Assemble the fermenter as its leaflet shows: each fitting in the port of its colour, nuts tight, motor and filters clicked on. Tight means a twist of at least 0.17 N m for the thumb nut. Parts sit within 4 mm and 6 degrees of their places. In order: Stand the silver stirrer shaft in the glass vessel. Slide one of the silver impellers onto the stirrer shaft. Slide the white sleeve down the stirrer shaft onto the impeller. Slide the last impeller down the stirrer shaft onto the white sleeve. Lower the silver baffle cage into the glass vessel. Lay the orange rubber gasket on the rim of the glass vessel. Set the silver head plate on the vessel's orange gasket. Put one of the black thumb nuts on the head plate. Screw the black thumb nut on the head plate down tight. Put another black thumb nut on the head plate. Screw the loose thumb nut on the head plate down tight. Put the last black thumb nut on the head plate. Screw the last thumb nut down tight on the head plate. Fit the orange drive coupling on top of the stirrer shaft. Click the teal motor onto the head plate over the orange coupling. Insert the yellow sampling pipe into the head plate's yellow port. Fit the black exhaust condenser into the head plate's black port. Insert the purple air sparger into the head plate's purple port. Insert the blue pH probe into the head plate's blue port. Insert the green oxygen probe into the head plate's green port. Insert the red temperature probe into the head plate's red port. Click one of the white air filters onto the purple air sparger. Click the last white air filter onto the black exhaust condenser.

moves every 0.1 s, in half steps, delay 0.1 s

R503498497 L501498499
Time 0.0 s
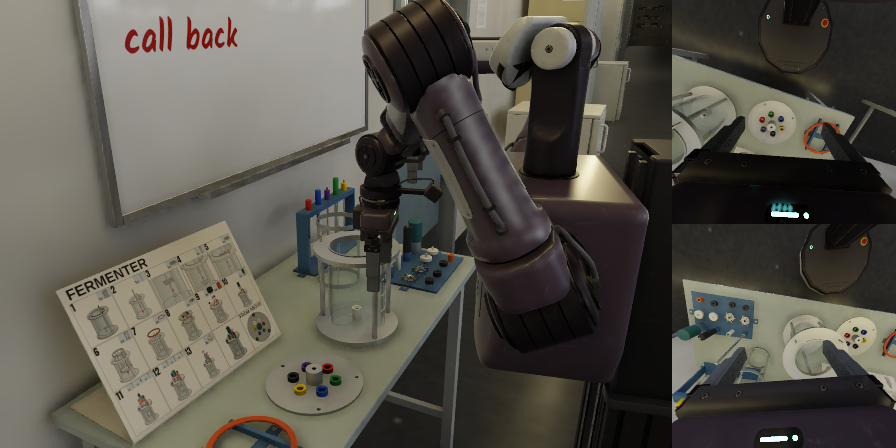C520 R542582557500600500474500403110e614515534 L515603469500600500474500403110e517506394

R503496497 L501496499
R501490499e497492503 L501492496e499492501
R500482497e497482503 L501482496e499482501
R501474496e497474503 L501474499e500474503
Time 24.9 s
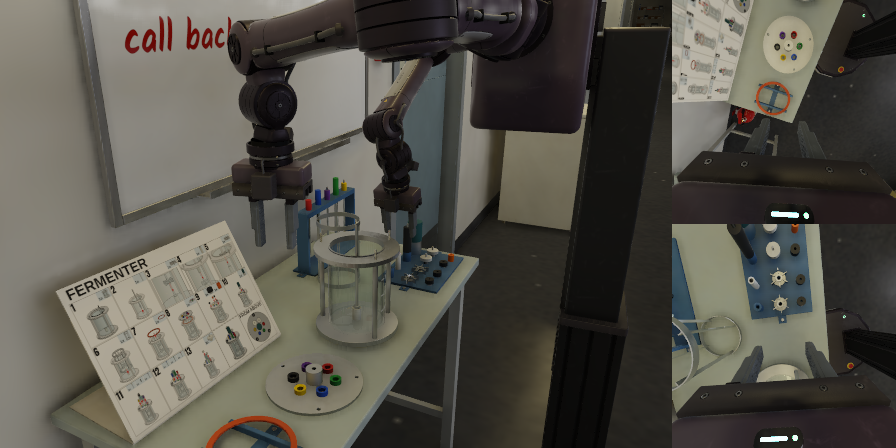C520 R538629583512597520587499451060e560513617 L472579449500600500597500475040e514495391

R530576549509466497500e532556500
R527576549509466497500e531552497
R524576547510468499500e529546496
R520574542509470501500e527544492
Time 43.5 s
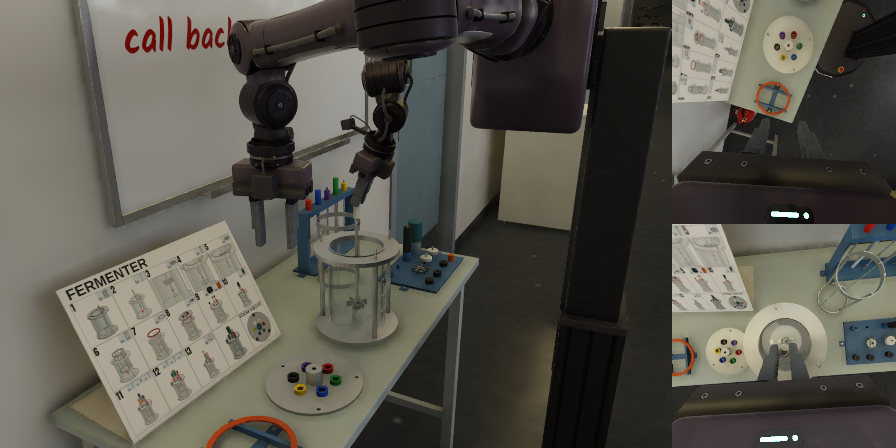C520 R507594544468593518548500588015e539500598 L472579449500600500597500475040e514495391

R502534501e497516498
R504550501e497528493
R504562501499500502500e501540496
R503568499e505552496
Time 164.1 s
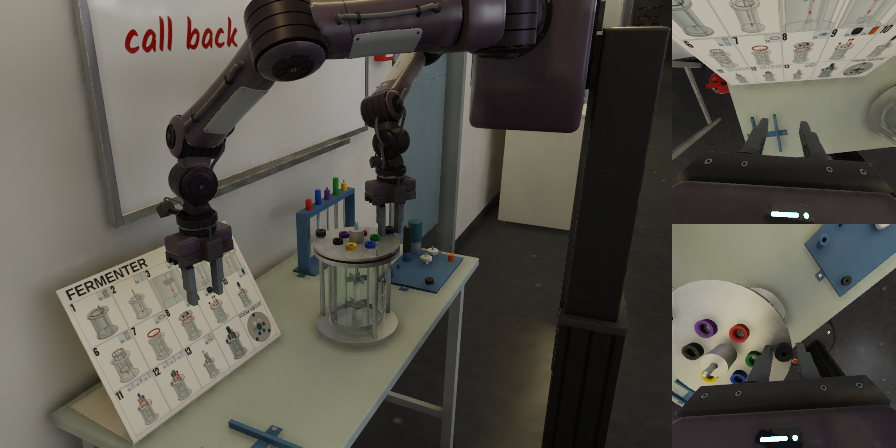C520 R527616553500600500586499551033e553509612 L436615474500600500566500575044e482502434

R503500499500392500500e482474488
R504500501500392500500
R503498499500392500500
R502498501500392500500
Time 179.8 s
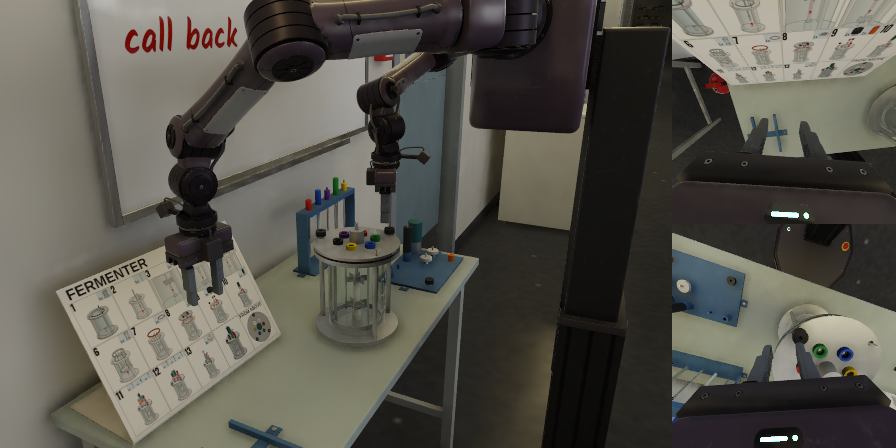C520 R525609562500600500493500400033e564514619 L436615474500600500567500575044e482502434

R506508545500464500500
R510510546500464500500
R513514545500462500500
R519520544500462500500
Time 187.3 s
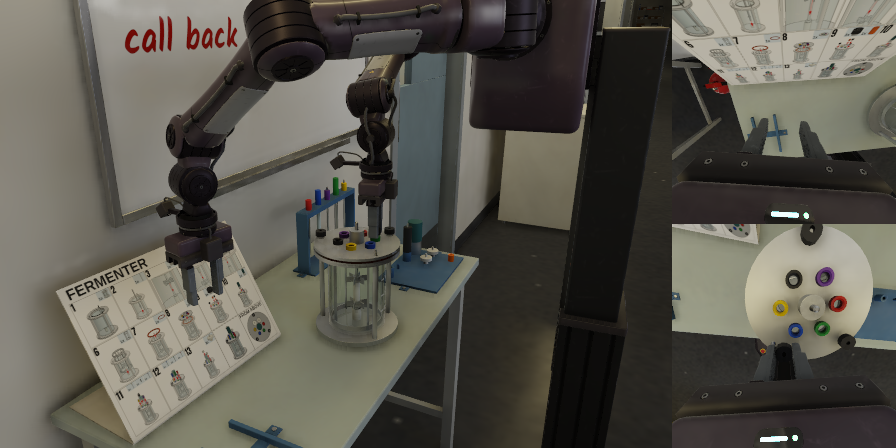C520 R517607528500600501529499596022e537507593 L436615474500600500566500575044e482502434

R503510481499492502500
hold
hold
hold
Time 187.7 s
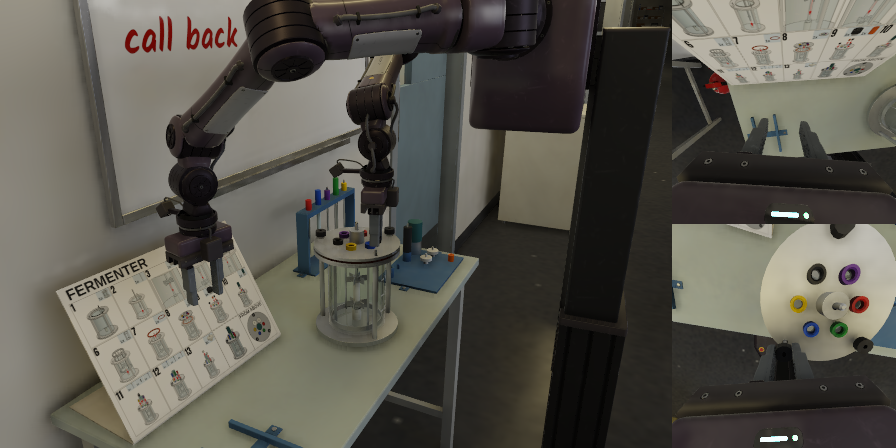C520 R517609524500600500523500597022e534508588 L436615475500600500566500575044e482502434

hold
hold
hold
hold
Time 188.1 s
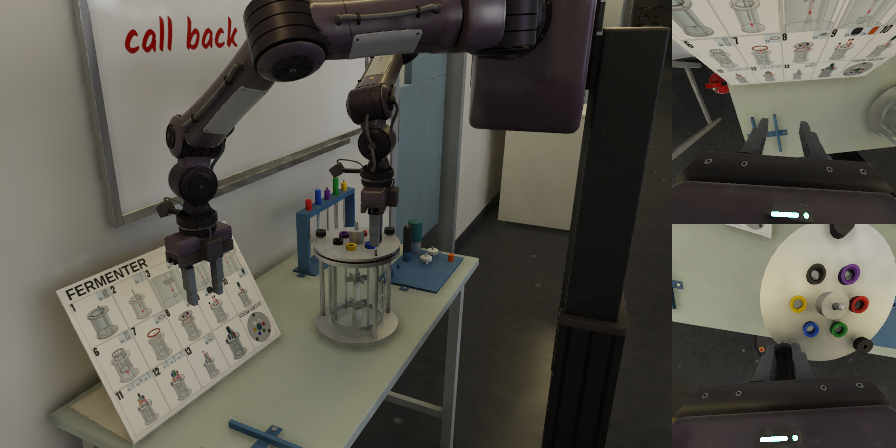C520 R517609524500600500524500597022e534508588 L436615474500600500567500575044e482502434

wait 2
R503498502
R505498503
hold
R503500502
hold
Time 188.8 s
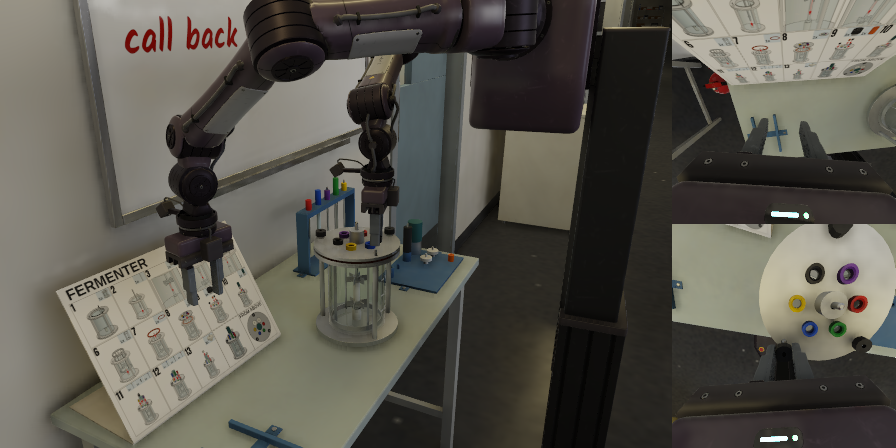C520 R517609524500600500524500597022e535508588 L436615474500600500566500575044e482502434

hold
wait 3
R503510502
R503522502
R502524501
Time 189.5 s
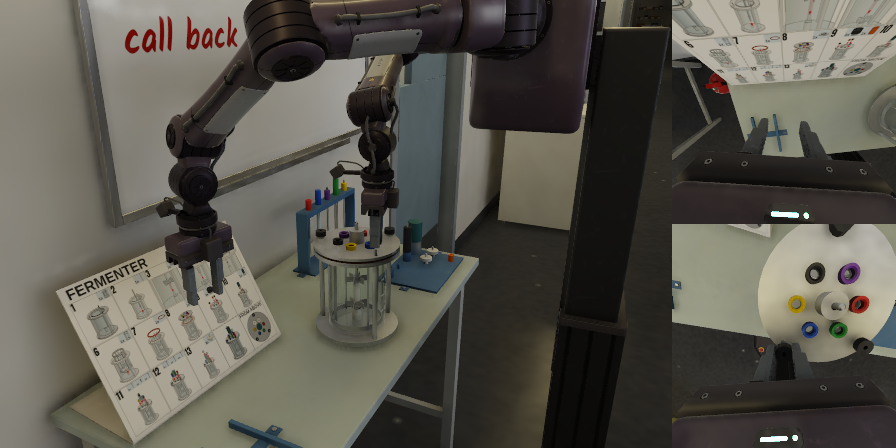C520 R517611524500600500524500597022e535509588 L436615474500600500566500575044e482502434

R503518499
R504512501
hold
hold
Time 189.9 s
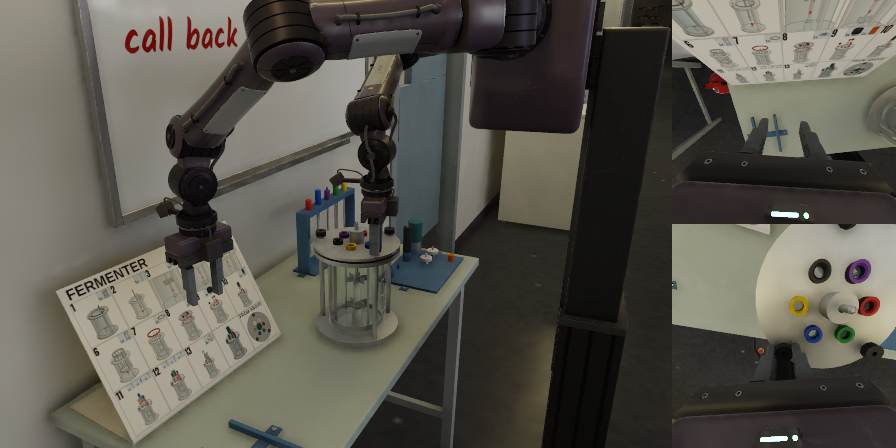C520 R517615524500600500524500597022e535512587 L436615474500600500566500575044e482502434

hold
hold
R503498502500540500500e503508502
R503498502500584500500
R503498502500598500500
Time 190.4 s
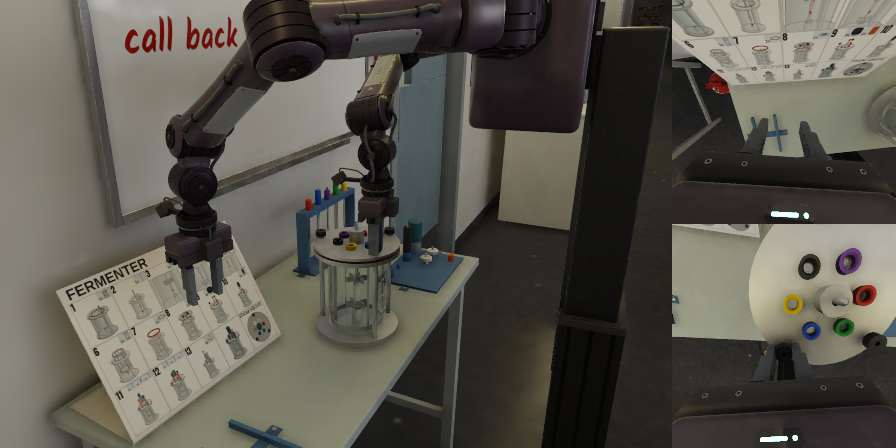C520 R517615524500600500544500590022e535512588 L436615474500600500566500575044e482502434

R503498502500598500500
R503498502500598500500e510524507
R503498502499598502500e502504501
R505498503499598502500e502502501
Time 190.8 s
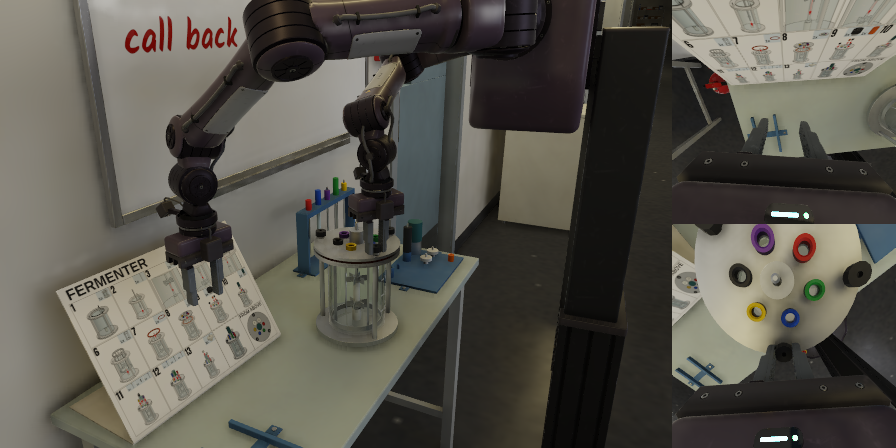C520 R517615524500600500594500535022e538519589 L436615474500600500567500575044e482502434

R505498503499598502500e498496499
R505498503499598502500e500502500
R506498502499598502500e500500500
R506498502499598502500e502502501
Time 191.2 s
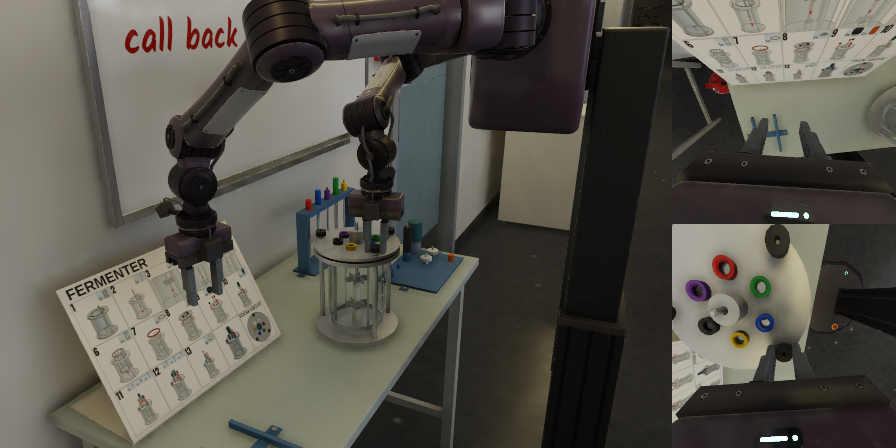C520 R517615524500600500592500461022e538519589 L436615474500600500566500575044e482502434

R506498502499598502500e498496499
R506498502499598502500e500500500
R506500502500598500511
R506500502500598500500
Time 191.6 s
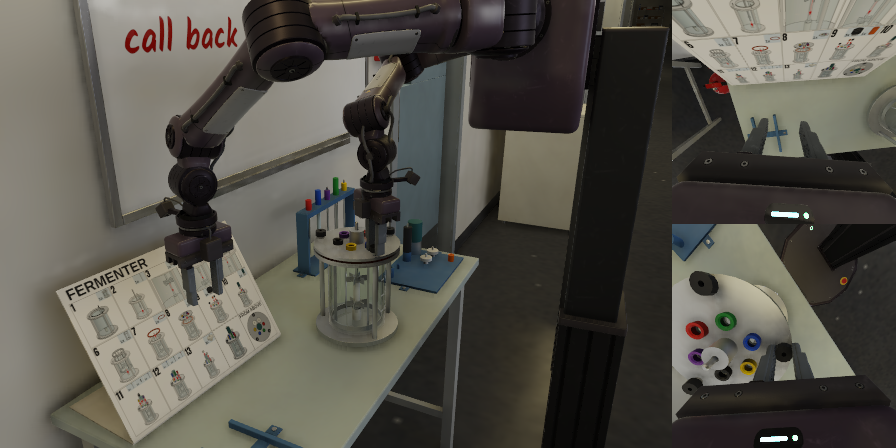C520 R517615524500600500540501409022e538519589 L436615474500600500567500575044e482502434

R506500502499590502500
R506500502500556500500e506512502
hold
hold
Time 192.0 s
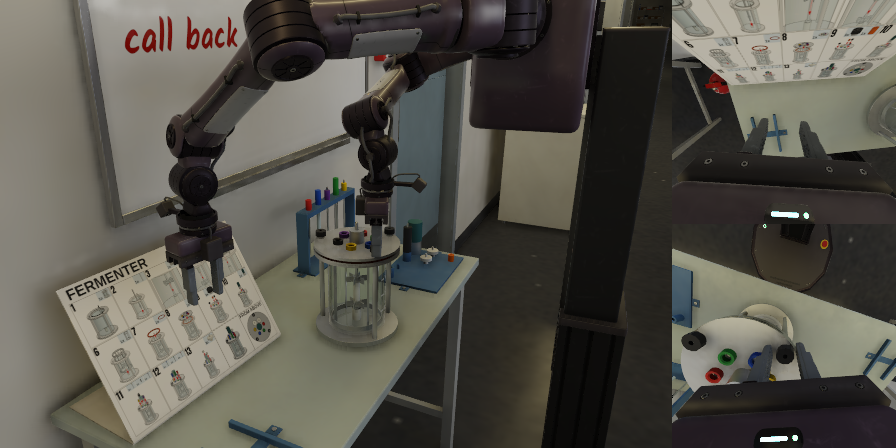C520 R517615524500600501488501401033e540524590 L436615475500600500566500575044e482502434

R500498500500492500500
R500498500500454500500
R503498499500414500500
R504498501500396500500e485468497
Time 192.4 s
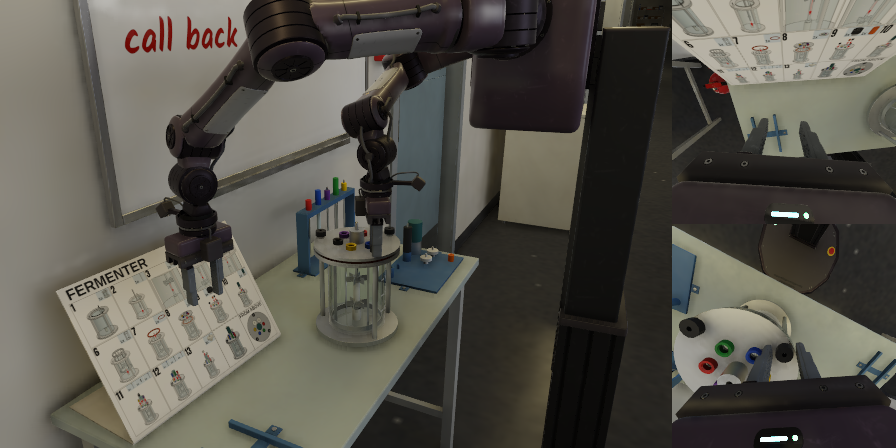C520 R517615524500600501513501401033e540523590 L436615474500600500566500575044e482502434

R503498502500392500500
R504498501500390500500
R503498499500392500500e485464490
R502498501500392500500
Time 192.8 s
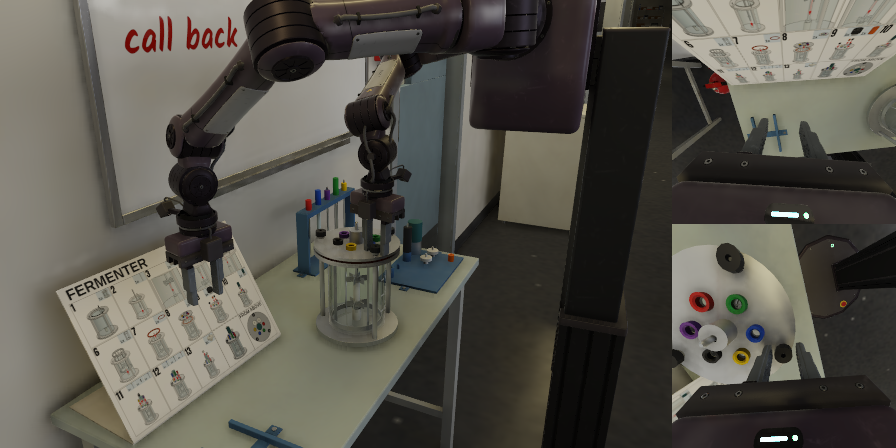C520 R517615524500600500582500443033e537516589 L436615474500600500566500575044e482502434

R502498501500392500500
R504500501500392500500e485462483
R504498501500392500500
R502498501500392500500
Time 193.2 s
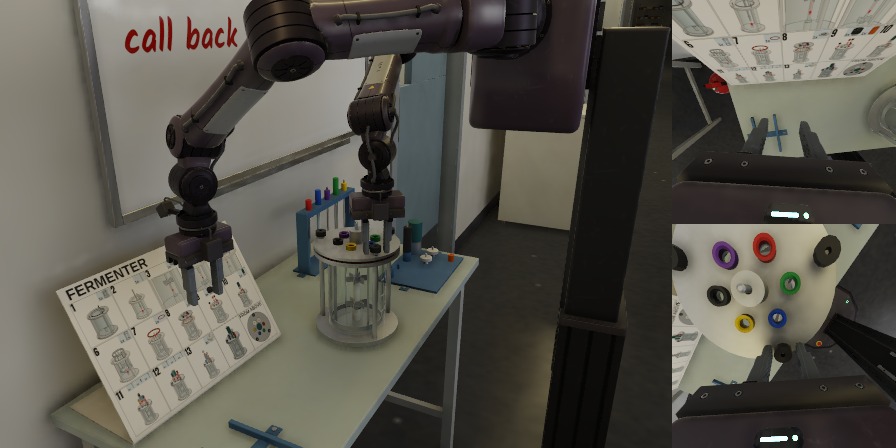C520 R517615524500600500598500522033e533508586 L436615474500600500566500575044e482502434

R502498501500392500500
R503498502500392500500e488458475
R504498501500392500500
R503498499500392500500e492476483
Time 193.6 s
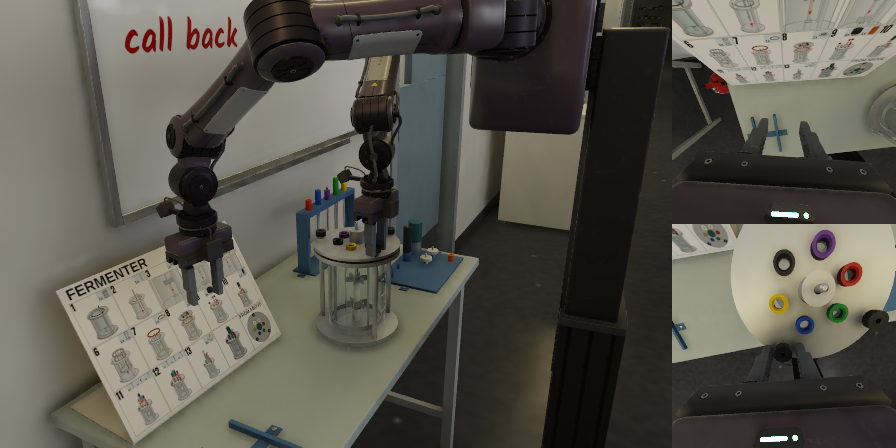C520 R517615524500600500549500587033e531499581 L436615474500600500567500575044e482502434

R502498501500394500500e497490493
R503500502500394500500e498500499
R503500502500392500500e499506504
R502498501499392502500e501504506
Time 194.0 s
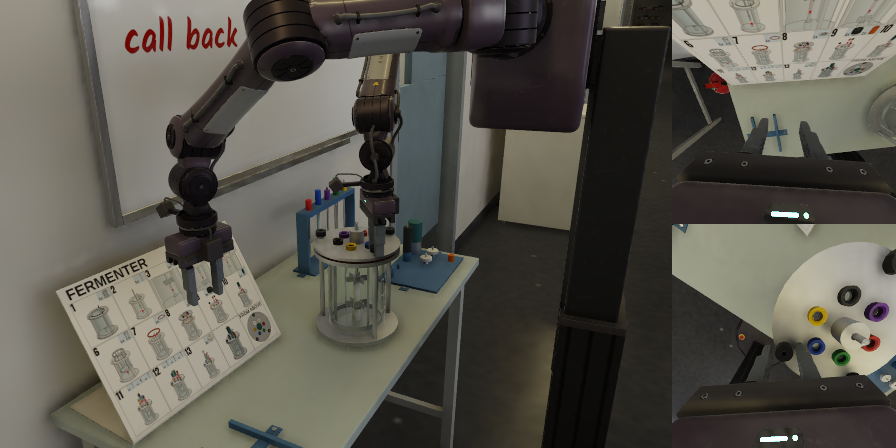C520 R517615524500600500469500595033e530496578 L436615474500600500566500575044e482502434

R502498501500392500500e498498499
R502498501500392500500e498500496
R504500501500392500500e499504502
R504500501500392500500e499504502
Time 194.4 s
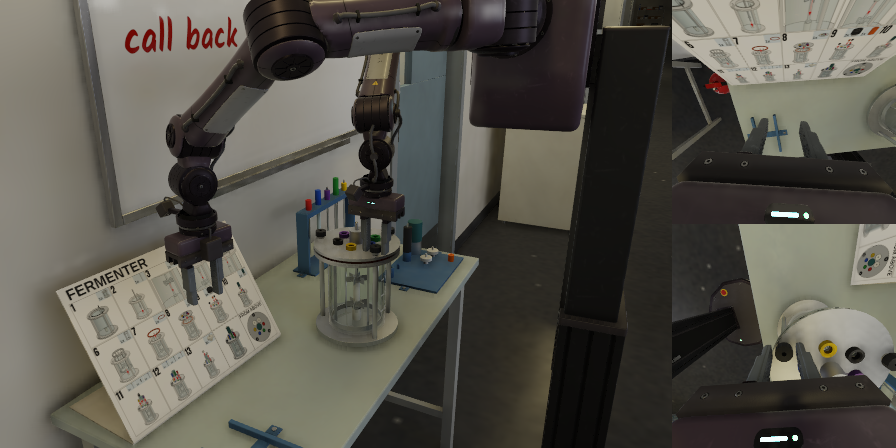C520 R517615524500600500409500541033e530496578 L436615474500600500566500575044e482501434

R503498502500392500500e498502499
R502498501500392500500e498500499
R502500501500392500467e497490493
R503500499500392500500
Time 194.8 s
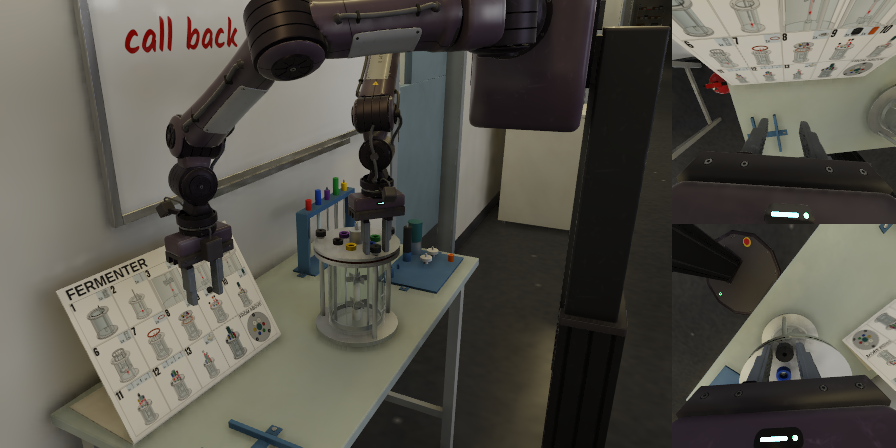C520 R517615524500600500408500460033e530496579 L436615474500600500566500575044e482501434

R503498499500400500500
R504498501500438500500
R504498501500478500500
hold
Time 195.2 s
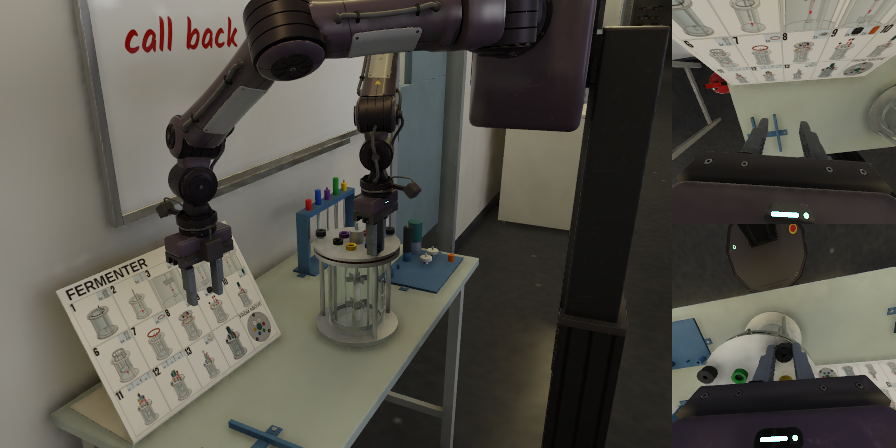C520 R517615524500600500446500416023e529491574 L436615474500600500566500575044e482501434

hold
hold
hold
R504498501500548500500
R504498501500594500500
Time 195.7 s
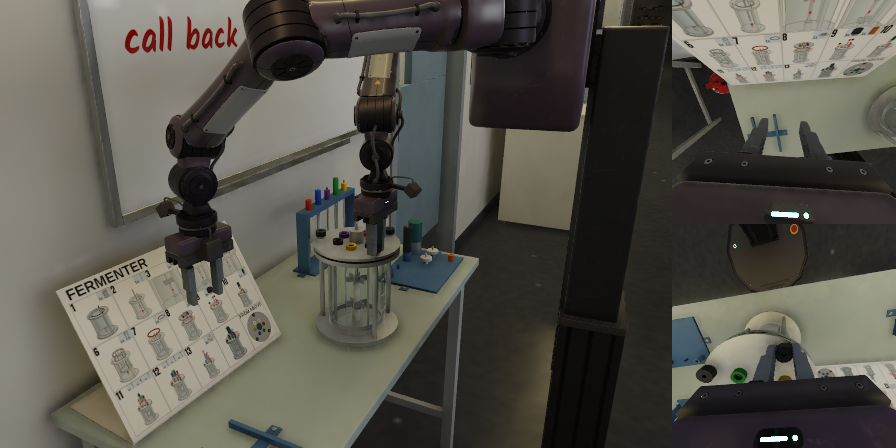C520 R517615524500600500446500416023e529491574 L436615474500600500566500575044e482501434

R503498502499606502500
R503498502499608502500
R505498503500608500500
R505498503500608500500
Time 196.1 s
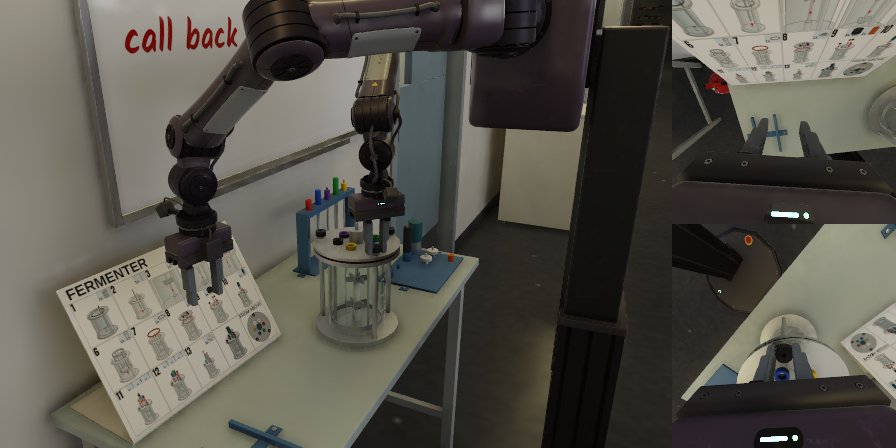C520 R517615524500600500403500477022e530499580 L436615474500600500566500575044e482501434

R505498503499608502500
R505498503499608502500
R505498503500608500500
R505498503500608500500
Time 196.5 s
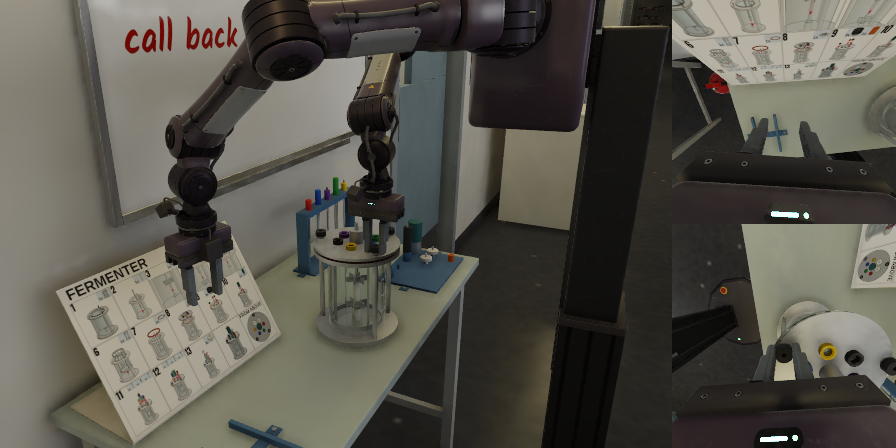C520 R517615524500600500417500556022e533507585 L436615474500600500566500575044e482501434

R506498502500608500500
R506498502500608500500
R506498502499608502500
R506500502500608500500e512528508
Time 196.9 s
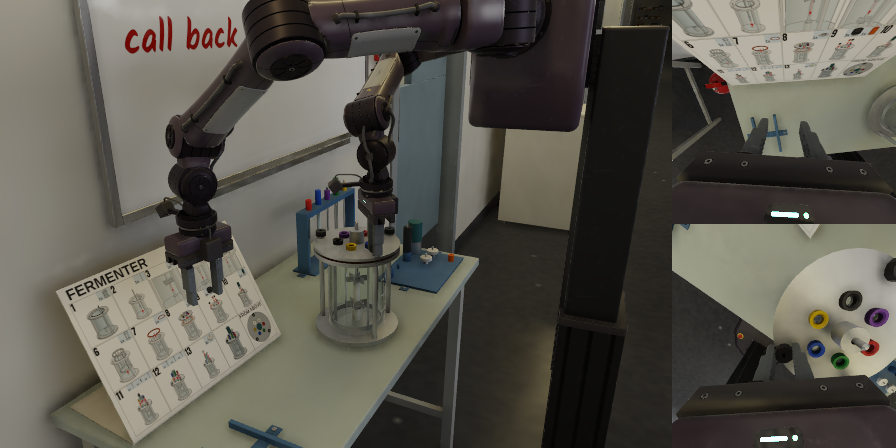C520 R516615524500600500486500599022e537516588 L436615474500600500566500575044e482501434

R506500502500608500500e502508501
R506500502500608500500e499500502
R507500500498608499500e498498499
R507500500498608499500e502504501
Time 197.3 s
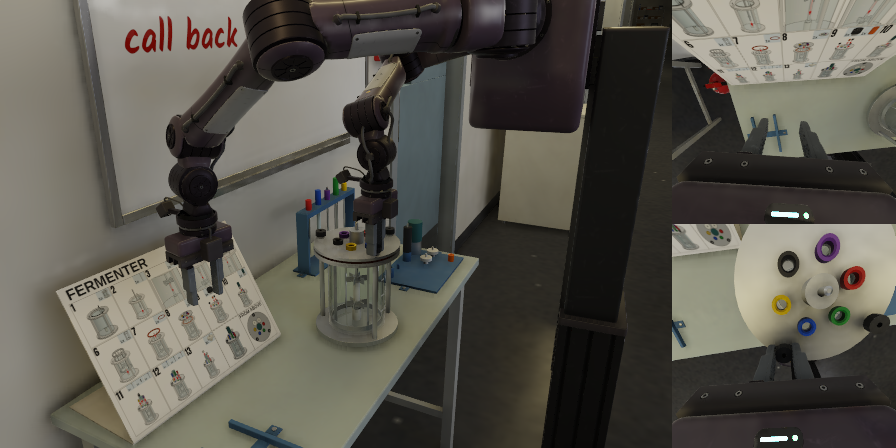C520 R516615524499600500564500577022e538519589 L436615474500600500566500575044e482502434

R507500500499608502500e500500500
R506500499499608502500e502504501
R506500499497608501500e502502501
R504500501497608501500e498496499
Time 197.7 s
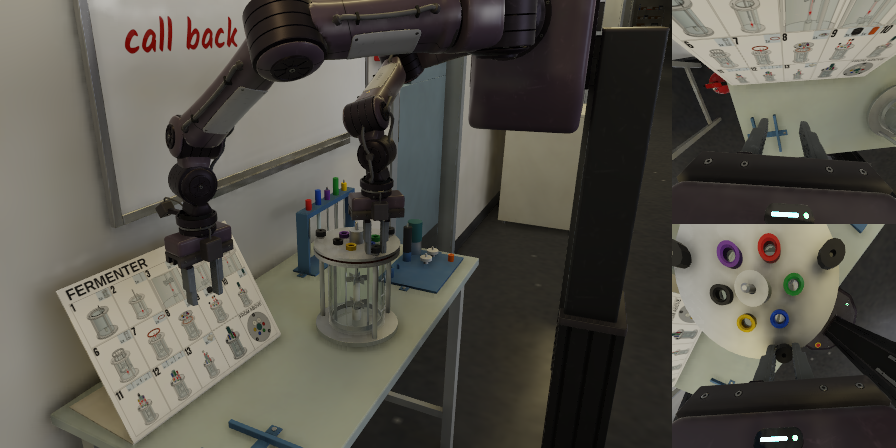C520 R517615524500600501600500505022e538519589 L436615474500600500566500575044e482502434

R504500501499608502500e500500500
R504500501499608502500e502502501
R504500501499608502500e502504501
R504500501499608502511e503508502
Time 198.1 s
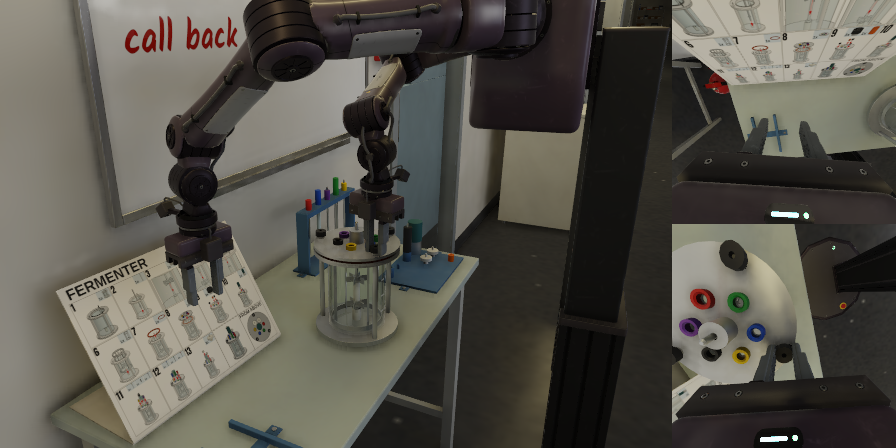C520 R517615524500600500571500429022e538519589 L436615474500600500566500575044e482502434

R504500501499610502500
R504500501499600502500e511522502
R503500502500562500500
hold
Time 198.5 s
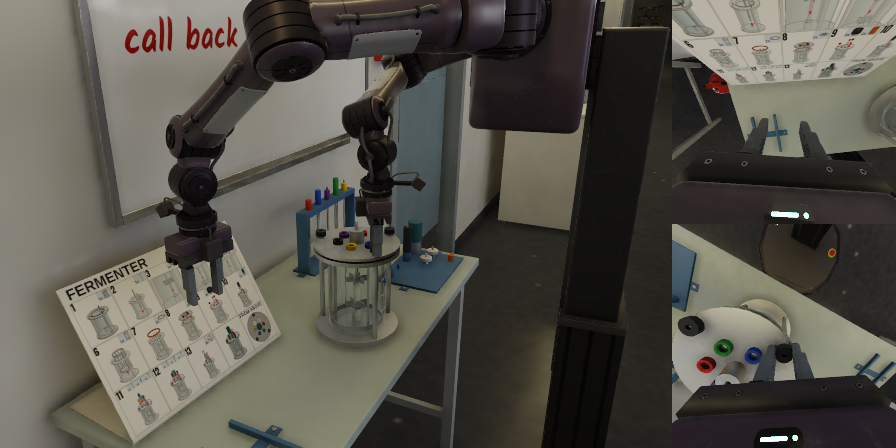C520 R517615524500600500498500400023e540523590 L436615474500600500566500575044e482502434

hold
R503498499499492502500
R503498499499454502500
R502498501500412500500
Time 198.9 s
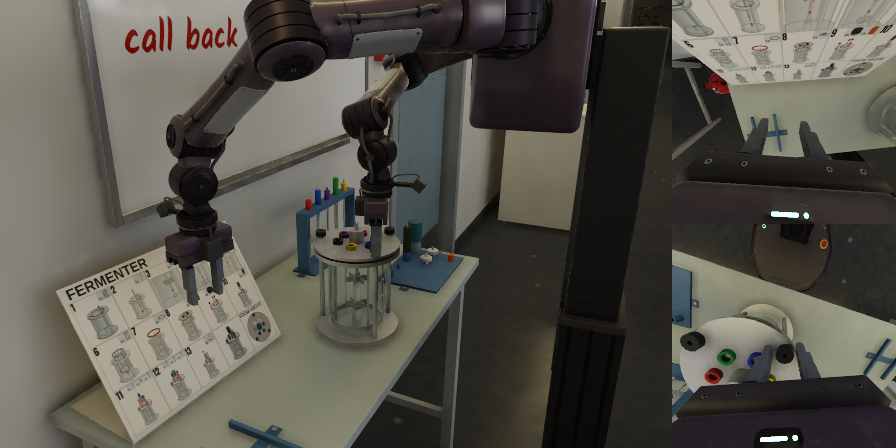C520 R517615524500600500490500400033e540523590 L436615474500600500566500575044e482502434

R502498501500394500500e484468492
R502498501500392500500
R503498499500392500500
R503498499500392500500e483464486
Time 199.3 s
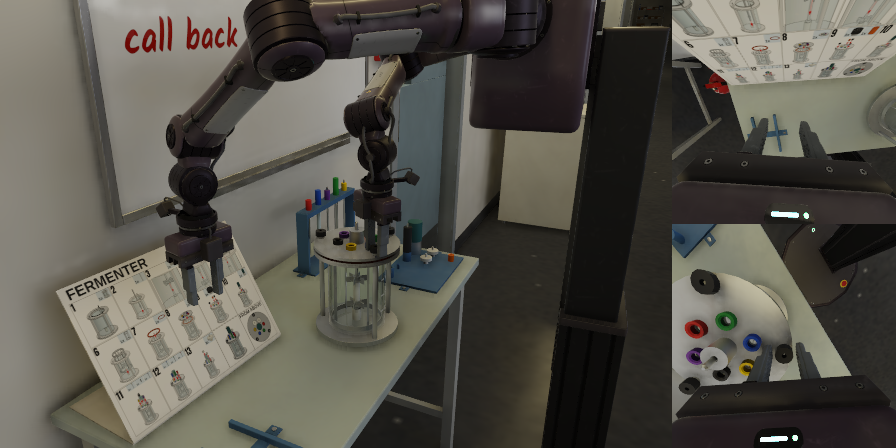C520 R517615524500600500560500420033e537517589 L436615474500600500566500575044e482502434

R503498502500392500500
R503498502502392501500
R502500501500392500500e487464484
R502500501500392500500
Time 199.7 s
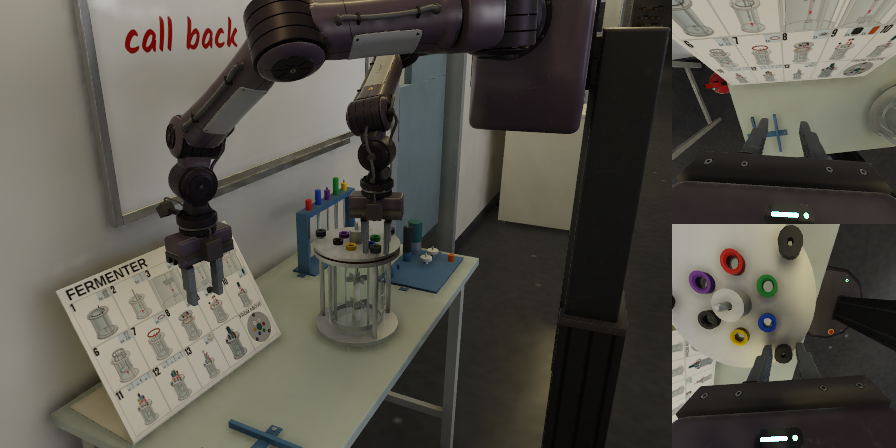C520 R517615524500600500600500491033e534510586 L436615474500600500566500575044e482502434

R503498502500392500500e487462479
R504498501500392500500
R503498499500392500500e490460476
R503498502500392500500
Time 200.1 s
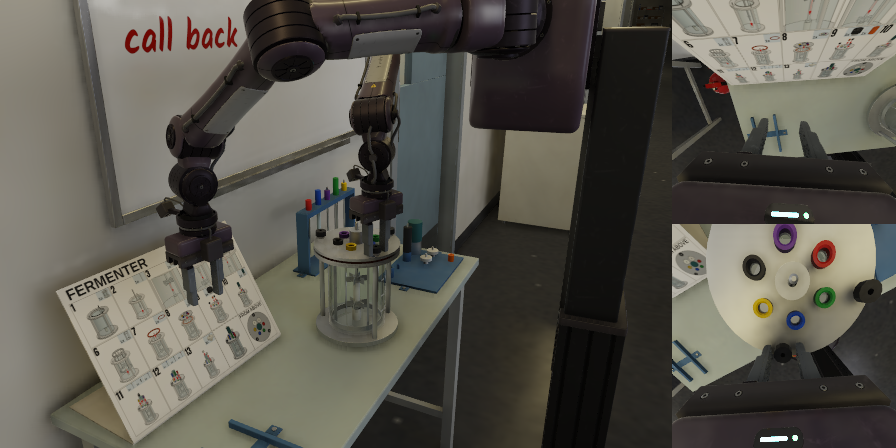C520 R517615524500600500574500568033e531501582 L436615474500600500567500575044e482502434

R502498501499394502500e495484489
R503500499500392500500e499500502
R503498502500392500500e499504504
R503498502500392500500e498498499
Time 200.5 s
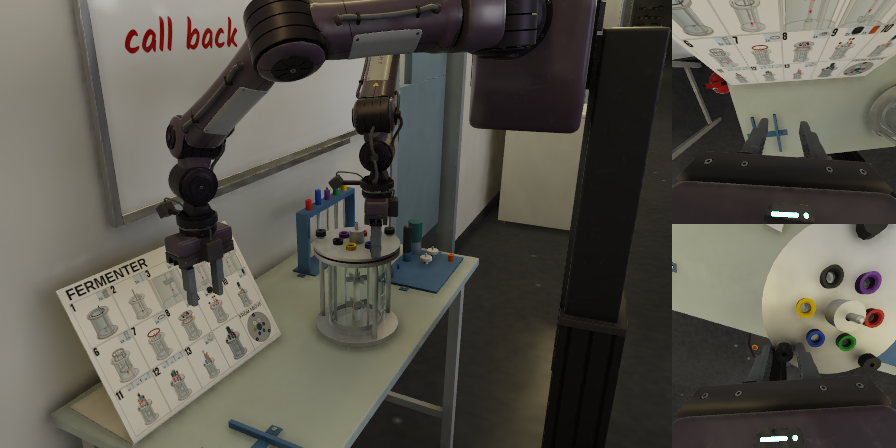C520 R517615524500600500499500600033e530497578 L436615474500600500566500575044e482502434

R503498502500392500500e498500499
R503500499500392500500e499502502
R503500499500392500500e499502502
R502498501500392500500e499502502
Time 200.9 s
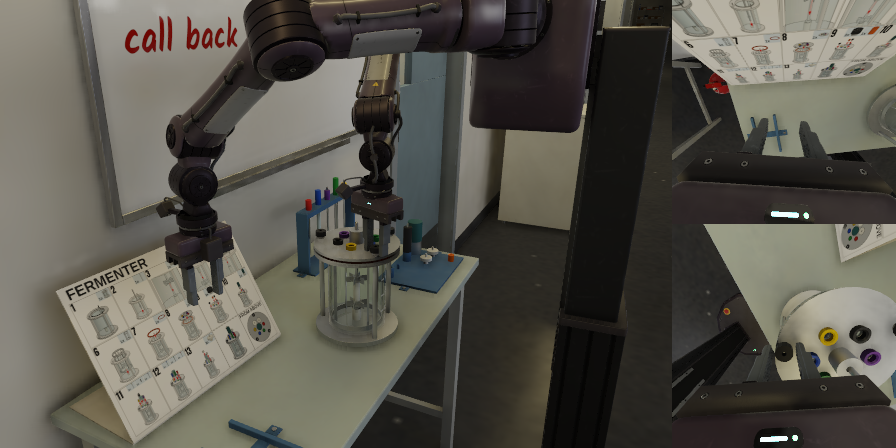C520 R517615524500600500426500567033e530496578 L436615474500600500567500575044e482502434

R502498501500392500500e499502504
R503500502500392500500e498500499
R504498501500392500500e498498496
R502498501500392500467e498502499
